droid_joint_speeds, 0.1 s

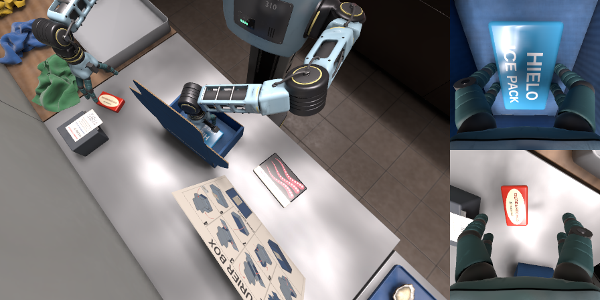R joints 109 54 -114 70 -77 86 3, 551 -406 928, 0 0 -100, -99 -17 0, 112, tips 19 -66 131, 19 66 131, -19 66 131, -19 -65 131. L joints 100 8 -112 83 -77 71 65, 470 -14 841, 0 0 -100, 100 -9 0, 87, tips 19 52 131, 19 -51 131, -19 -50 131, -19 52 131. Torso joints 629. Base. Camera 680 253 1577, -24 -19 -95, -55 83 -2

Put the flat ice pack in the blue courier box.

[0.00, 0.01, 0.00, 0.01, 0.00, 0.00, 0.00, 0.00, 0.000, 0.000, 0.000, 0.000, 0.000, 0.000, 0.000, 0.000, 0.000, 0.000, 0.000, 0.000, 0.27, 0.01, 0.24, -0.01, 0.22, 0.33, -0.03, 0.16, 0.000, 0.024, 0.000, 0.000, -0.031, -0.001, 0.000, -0.031, 0.000, 0.000, 0.024, -0.001, 0.000, 0.000, 0.000, 0.00]
